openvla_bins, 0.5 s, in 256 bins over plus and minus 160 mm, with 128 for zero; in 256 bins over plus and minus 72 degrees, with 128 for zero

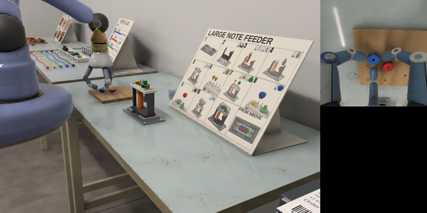R -229 -69 1201, -1 95 32, 100 0 2, 34, tips 0 -24 132, 22 13 133, -22 13 133. Base. Camera 340, 1 -95 -32

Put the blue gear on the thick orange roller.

128 129 129 128 128 128 43 128 133 129 125 126 128 131 126 128 128 128 128
